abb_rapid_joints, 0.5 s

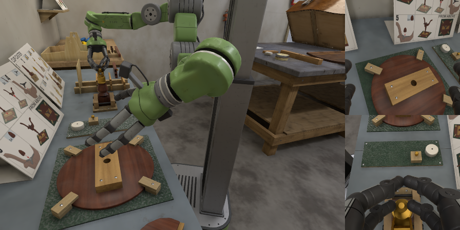R joints -1 9 60 20 86 -133 28, 508 -42 217, -29 57 -77, 89 46 0, 0, tips 18 -5 146, 18 8 146, -18 13 146, -18 -17 146. L joints 103 -22 44 84 129 -161 88, 209 493 252, 80 -13 -58, -1 -98 21, 126, tips 18 74 147, 18 -74 147, -18 -74 147, -18 74 147. Torso joints 799. Base. Camera 27 859 484, 11 -87 -48, -99 -15 4
T_ROB_R: MoveAbsJ [-1.3,8.8,60.3,19.7,85.9,-132.9,27.5], vmax, fine, tool0;
T_ROB_R: g_MoveTo 0.0;
T_ROB_R: Set_thumb [18.0,-4.5,146.2];
T_ROB_R: Set_index [18.4,8.4,146.2];
T_ROB_R: Set_middle [-18.4,13.3,146.2];
T_ROB_R: Set_ring [-18.4,-16.9,146.5];
T_ROB_L: MoveAbsJ [102.8,-22.1,44.2,84.2,129.2,-160.7,87.6], vmax, fine, tool0;
T_ROB_L: g_MoveTo 126.1;
T_ROB_L: Set_thumb [18.4,74.0,146.6];
T_ROB_L: Set_index [18.4,-74.1,146.5];
T_ROB_L: Set_middle [-18.4,-74.1,146.5];
T_ROB_L: Set_ring [-18.4,74.1,146.5];
Set_torso [799.4];
Set_base [0.0,0.0,0.0];

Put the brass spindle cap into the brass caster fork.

T_ROB_R: MoveAbsJ [-0.8,10.5,57.0,19.8,84.5,-131.5,25.2], vmax, fine, tool0;
T_ROB_R: Set_thumb [18.0,-2.1,145.1];
T_ROB_R: Set_index [18.4,4.3,144.5];
T_ROB_R: Set_middle [-18.4,9.2,144.3];
T_ROB_R: Set_ring [-18.4,-12.1,144.6];
Set_base [0.1,0.0,0.0];
